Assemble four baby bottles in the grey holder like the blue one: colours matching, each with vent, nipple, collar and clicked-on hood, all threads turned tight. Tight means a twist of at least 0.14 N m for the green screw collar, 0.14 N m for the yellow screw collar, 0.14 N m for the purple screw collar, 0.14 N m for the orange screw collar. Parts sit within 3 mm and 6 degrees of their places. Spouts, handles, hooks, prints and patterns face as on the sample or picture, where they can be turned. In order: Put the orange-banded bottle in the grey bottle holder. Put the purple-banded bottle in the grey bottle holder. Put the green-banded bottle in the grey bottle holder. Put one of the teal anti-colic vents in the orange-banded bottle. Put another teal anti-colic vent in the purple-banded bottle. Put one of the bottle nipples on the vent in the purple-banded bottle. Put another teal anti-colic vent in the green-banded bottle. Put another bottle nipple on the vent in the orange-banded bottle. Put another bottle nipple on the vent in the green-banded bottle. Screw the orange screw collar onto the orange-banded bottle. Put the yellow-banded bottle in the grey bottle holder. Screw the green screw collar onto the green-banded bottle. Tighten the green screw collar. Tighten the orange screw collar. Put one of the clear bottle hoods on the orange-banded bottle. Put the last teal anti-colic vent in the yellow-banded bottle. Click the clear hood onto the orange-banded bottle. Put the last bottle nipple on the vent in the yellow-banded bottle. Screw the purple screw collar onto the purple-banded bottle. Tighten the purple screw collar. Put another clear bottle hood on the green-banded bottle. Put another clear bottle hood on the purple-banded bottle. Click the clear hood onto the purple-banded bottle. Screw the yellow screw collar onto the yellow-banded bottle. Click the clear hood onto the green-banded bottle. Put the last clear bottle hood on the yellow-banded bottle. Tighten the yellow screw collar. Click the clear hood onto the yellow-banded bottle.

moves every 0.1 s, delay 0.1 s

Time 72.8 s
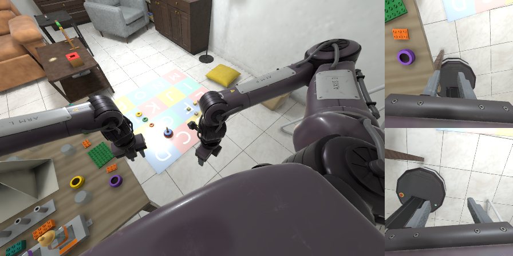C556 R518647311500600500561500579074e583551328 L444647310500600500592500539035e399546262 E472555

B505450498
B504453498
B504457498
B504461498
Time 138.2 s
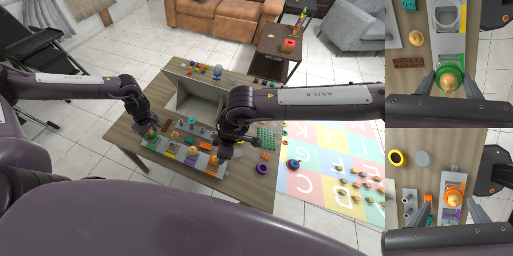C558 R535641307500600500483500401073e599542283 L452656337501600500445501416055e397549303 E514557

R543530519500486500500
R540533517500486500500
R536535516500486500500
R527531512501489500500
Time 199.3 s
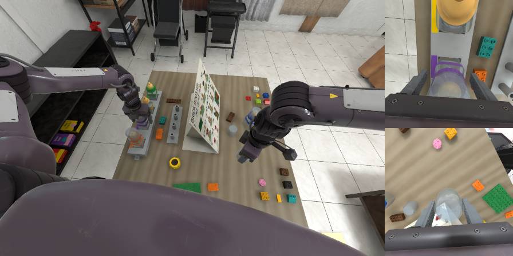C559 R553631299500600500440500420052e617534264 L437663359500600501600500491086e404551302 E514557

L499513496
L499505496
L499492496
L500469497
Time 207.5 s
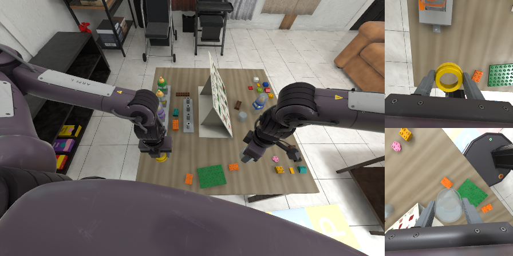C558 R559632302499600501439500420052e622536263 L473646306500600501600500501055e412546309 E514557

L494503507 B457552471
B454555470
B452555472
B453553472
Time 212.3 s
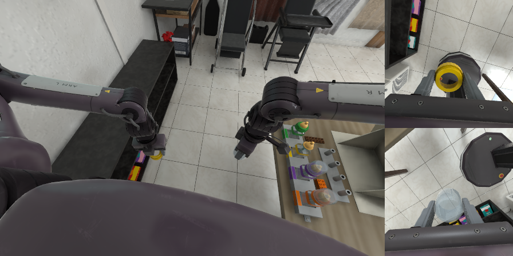C558 R550632304500600500440500420052e610534273 L464646308500600500600500501055e397546303 E514557

hold
hold
B501500499
B505498496
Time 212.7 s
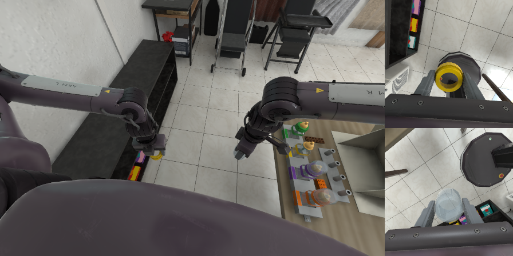C558 R549632304500600500440500420052e610534273 L464646308500600500600500501055e397546304 E514557

B510496491
B516494486
B522492481
B528489477
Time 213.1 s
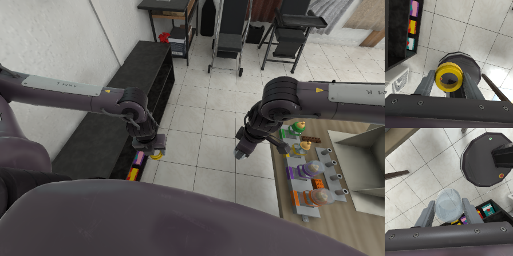C558 R550632305500600500440500420052e612534274 L464646309500600500600500501055e399546307 E514557

B532487473
B536486469
B540484465
B543482462
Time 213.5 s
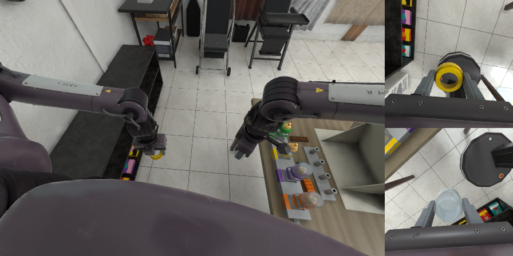C558 R550632305500600500440500420052e612534273 L464646309500600500600500501055e400546307 E514557

B546481460
B548481458
B550480457
B551479456
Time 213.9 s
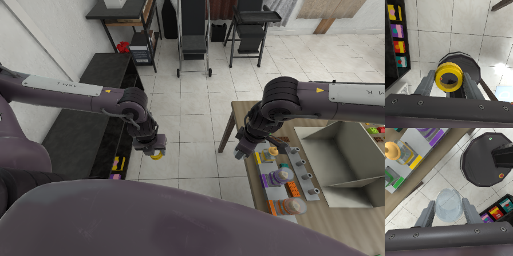C558 R550632304500600500440500420052e613534273 L464646308500600500600500501055e400546308 E514557

B551479455
B550479456
B549480457
B548480459
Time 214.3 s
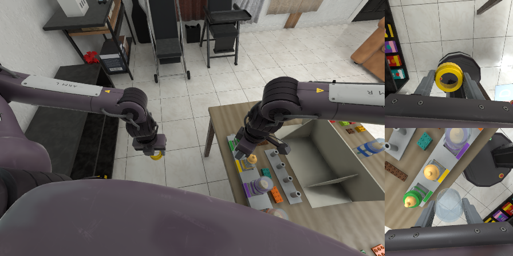C558 R550632304500600500440500420052e612534273 L464646308500600500600500501055e400546307 E514557

B546481460
B543483463
B539485466
B535486469
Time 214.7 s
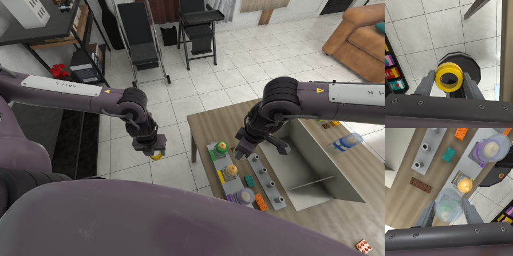C558 R549632304500600500440500420052e611534272 L463646308500600500600500501055e399546306 E514557

B530488473
B526490477
B521492482
B516494487
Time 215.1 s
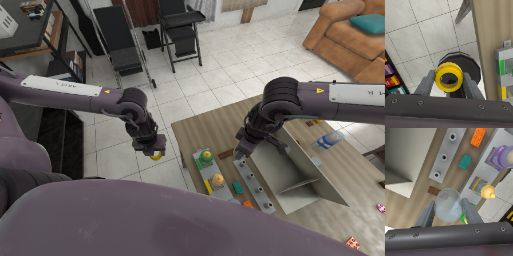C558 R549632304500600500440500420052e610534272 L463646308500600500600500501055e397546304 E514557

B510496492
hold
hold
hold
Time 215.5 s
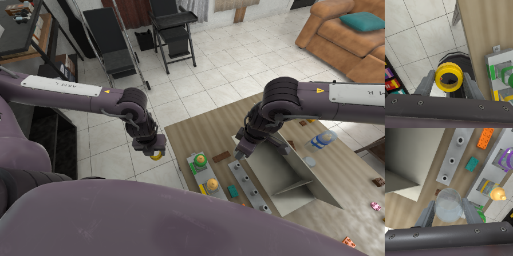C558 R549632304500600500440500420052e609534272 L463646308500600500600500501055e396546302 E514557

hold
hold
hold
hold
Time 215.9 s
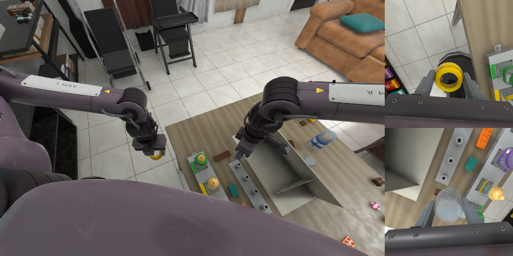C558 R550632304500600500440500420052e610534273 L464646308500600500600500501055e397546304 E514557

hold
hold
hold
R493499499 L496498502500494500500
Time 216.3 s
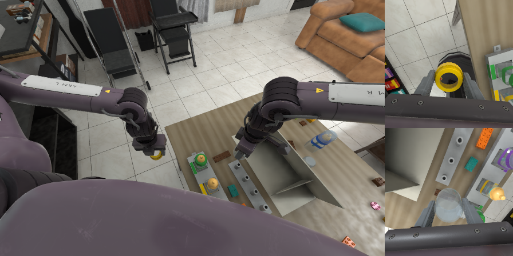C558 R549632304500600500440500420052e610534273 L464646308500600500600500501055e397546303 E514557

R484499499 L491497506500487500500
R470498499 L484496511500476500500
R457497500 L478494516500467500500
R449497500e459498528 L474493518500463500500
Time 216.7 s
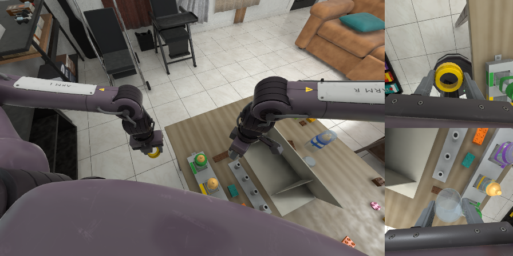C558 R539631305500600500440500420052e600535281 L458645312500600500596500528055e390547297 E514557

R446499499e451490526 L473493519500462500500
R449503499e452492522 L474494519501462500500
R457507499 L475495518501462501500
R472511498 L476497518500462501500
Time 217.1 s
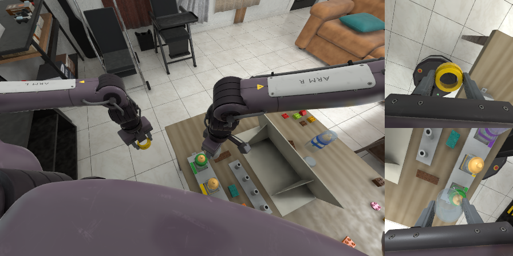C558 R517632305500600500440500420052e581533291 L447643321501600500564499576055e385548288 E514557

R488512499 L478501517500465500500
R497508499 L483507512500477500500
L490511507500490501500
L495508503
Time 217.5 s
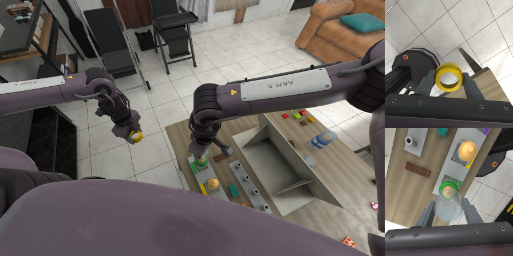C558 R512636305500600500440500420052e577535292 L438645328500600500527500596055e384549286 E514557

hold
hold
hold
hold
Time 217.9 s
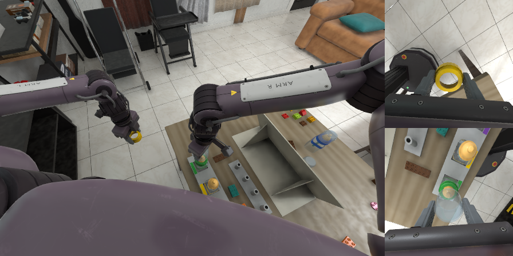C558 R512636305500600500440500420052e577535292 L437646328500600500526500597055e384550286 E514557

hold
L500498499
hold
L500498498
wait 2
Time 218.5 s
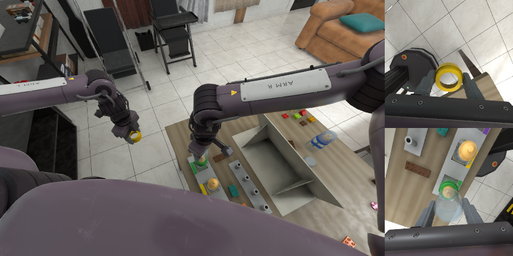C558 R512636305500600500440500420052e577535292 L437646328500600500526500597055e383550286 E514557

R502505498500500500496
R503511498500500501509
R502518499
R501522499
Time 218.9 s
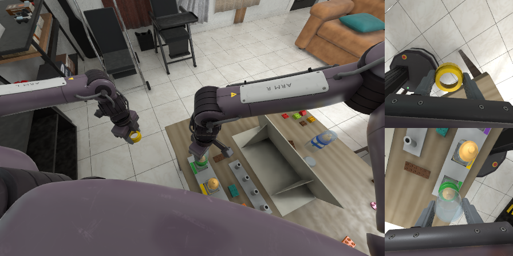C558 R512640305499600500440500420052e578539293 L437646328500600500526500597055e384550286 E514557

R501519498
R500512499501500500500
R500508499
R501507499500500500509
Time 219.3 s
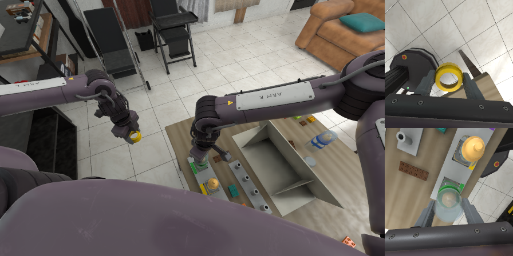C558 R512647304499600500440500420054e577543293 L437646328500600500526500597055e383550286 E514557

R501506498500500500500
R501504498e495500501
R501502499500500500509
hold
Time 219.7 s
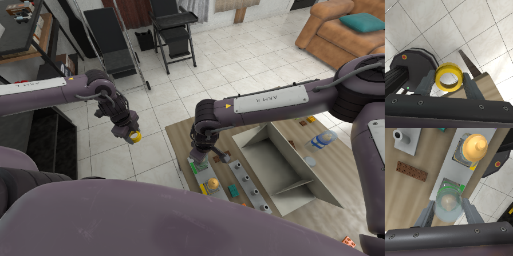C558 R512650304500600500440500420054e576543294 L437646328500600500526500597055e383550286 E514557

hold
hold
R501499499
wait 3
R500500499500500500531
hold
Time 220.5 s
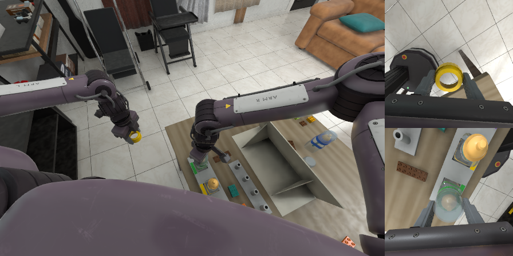C558 R512650305500600500440500420055e576543294 L437646328500600500526500597055e383550286 E514557

hold
hold
hold
hold
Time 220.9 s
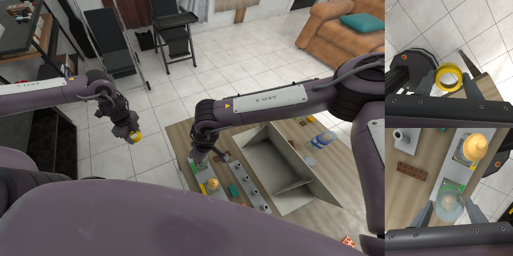C558 R512650305500600500440500420079e576543294 L437646328500600500526500597055e384550286 E514557

R501499498
hold
R501501499
R501507499
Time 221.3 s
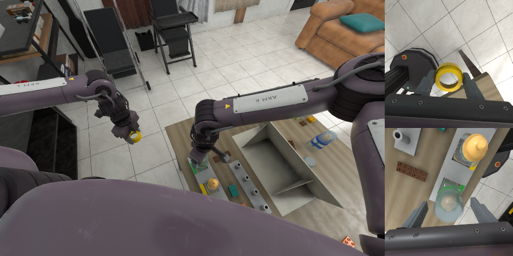C558 R512650305500600500440500420086e576543294 L437646328500600500526500597055e384550286 E514557

R501515498
R501524498
R501528499500500499500
R501524499
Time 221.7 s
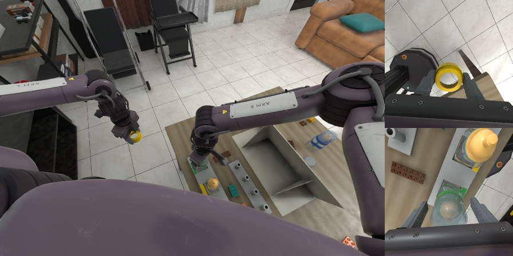C558 R512660304500600500440500420086e574550295 L437646328500600500526500597055e383550286 E514557

R501518499
R501512498e495505501
R501510498
R501512498
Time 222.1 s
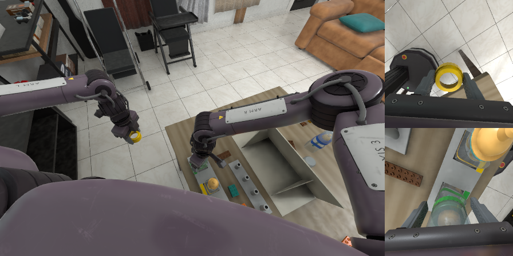C558 R512663305500600500440500420086e572551296 L437645329500600500526500597055e383550286 E514557

R501514498
hold
hold
hold
R502504498500499500500
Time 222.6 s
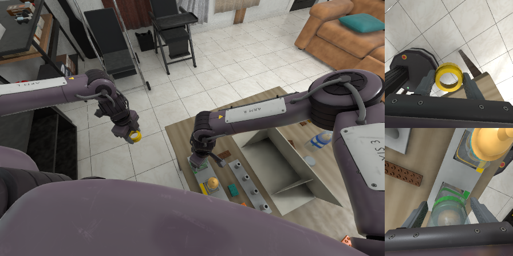C558 R512663306500600500440500420086e572552296 L437645329500600500526500597055e384550287 E514557

R502491498500498500500 L502499499
R501468498500496500500 L508497495500499500500
R500445497500494500490e509463496 L518495488501498500500
R501436497500494500500e508459494 L532493479501496500500
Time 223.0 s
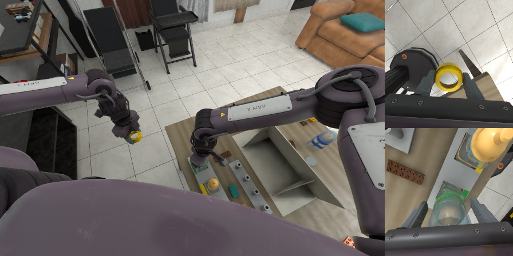C558 R512654304500600500444500417086e575543293 L439645327500600500525500597055e384549286 E514557

R503435498500494500500e510460491 L544492473500494500500
R508436499500493500500e514461487 L551492471500494500500
R515438500499493500500e519464483 L554493470500494500500
R525442501499493500500e523463477 L554492469500494499500
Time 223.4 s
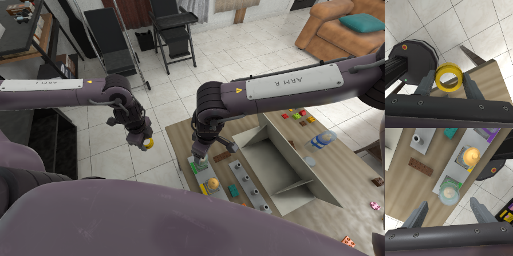C558 R515627304500600500452500412076e583526288 L459643316500600501517499599055e395548301 E514557

R535448500500493500500e528459469 L554492468499493499500
R546459499500494500500e535469464 L554491468499493499500e557488539
R556469500500494500500e539481462 L554491468500493500500e565485535
R562482500500493500500e537484458 L553492469500493500500e570483527
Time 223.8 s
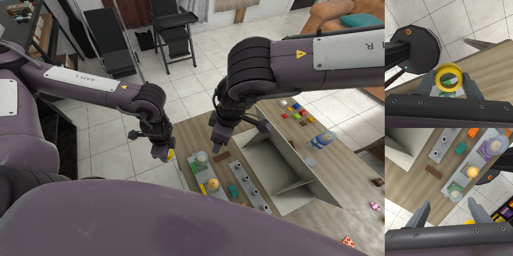C558 R531606305500600500461500408076e598513272 L482639303500600500507500600055e419543318 E514557

R564491501500493500500e533491460 L553492470500493500500e571488519
R563497501500494499500e532502465 L553492469500494500500e572486511
R563501501500494499500e530509468 L553493468500494499500e571487503
R564503501500493499500e526511469 L551496470500494499500e565497497
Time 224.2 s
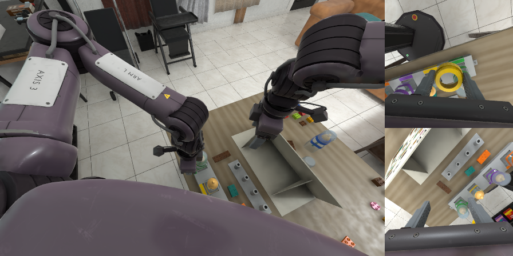C558 R559603306500600500471500404076e613512255 L505636289500600500497500600055e451537323 E514557

R563503500500493499500e522511470 L546501472500494500500e556507494
R563502501500493499500e518512473 L531508480e540511495
R563503501500494499500e515512477 L515513490500499499500e520510497
R561506502500494499500e513514482 L504509497
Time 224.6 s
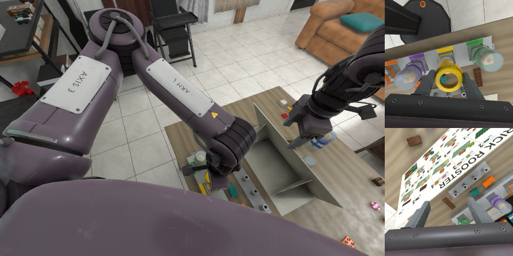C558 R587604307499600500481500402076e621518242 L521638280499600501491499600055e469540321 E514557

R560509503500493499500e512517486
R560516502500493499500e509515491
R559522501500493499500e506512496 L499500499
R556529501501493499500e506518501
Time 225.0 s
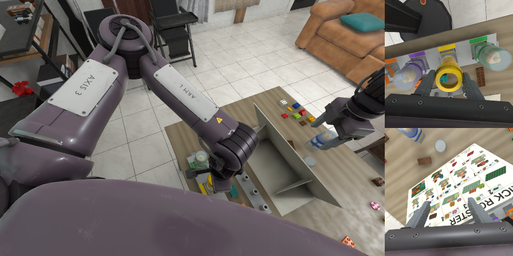C558 R614610307499600499491499400076e626524236 L522639279501600500491500600055e470541321 E514557

R551536501501494498500e507525506
R544544502500494498500e507532510
R536550502500493499500e505533512
R528556501501493499500e502532515
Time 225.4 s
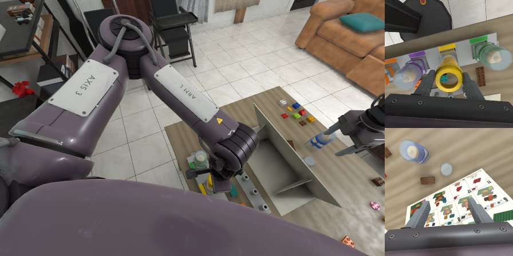C558 R635628308499600499501499400076e628537239 L522640279500600501491500600055e469541321 E514557

R521558501501493499500e500533516
R513559501501494499500e499534517
R507558501501494499500
R502545501
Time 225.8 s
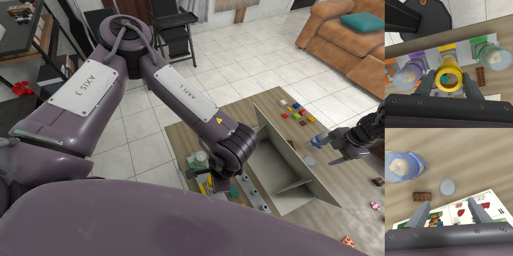C558 R644654308500600499511499401076e628550245 L522640279500600500491500600055e469541321 E514557

R498528502501498500500
R497513501
hold
hold
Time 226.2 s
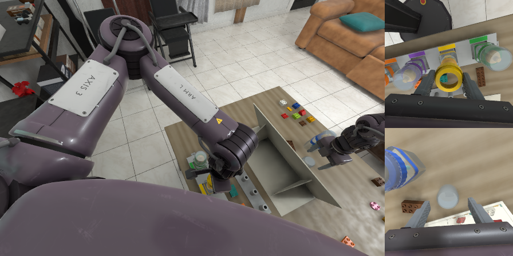C558 R645665308500600500514500401076e627554247 L522640279500600500491500600055e469541320 E514557

hold
hold
hold
R497499500 L498499500
R496498500 L497500500
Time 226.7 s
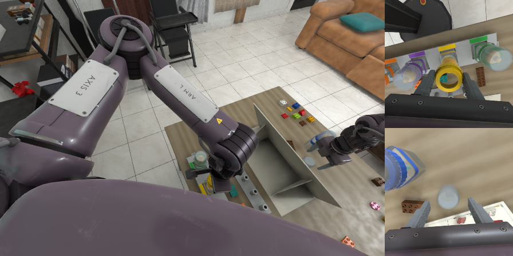C558 R645665308500600500514500401076e627554247 L522640279500600500491500600055e469541321 E514557

L497500500
hold
R499499499
hold
R499501499 L499501499
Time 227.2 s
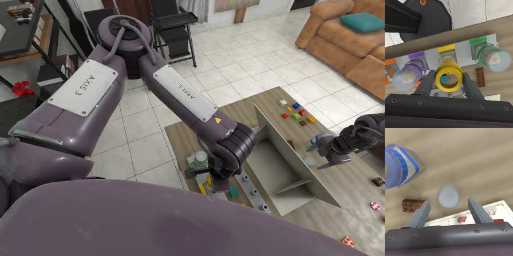C558 R644665308500600500514500401076e627554247 L522640279500600500491500600055e469541321 E514557

R498506499 L499505499
R498513499 L499511499
R499522499 L499520499
R499525500 L499525499
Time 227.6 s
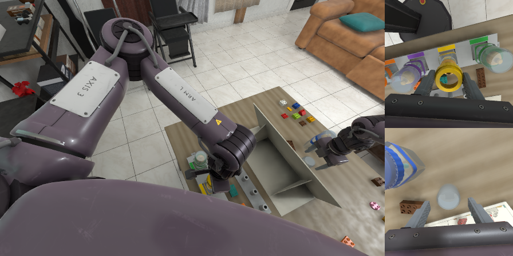C558 R644669308500600500514500401076e626557250 L522644279500600500491500600055e470545321 E514557

R499520499 L499522499
R499511499 L499516500500498500500
R499504499 L498510499500490500500
L499506499500481500500
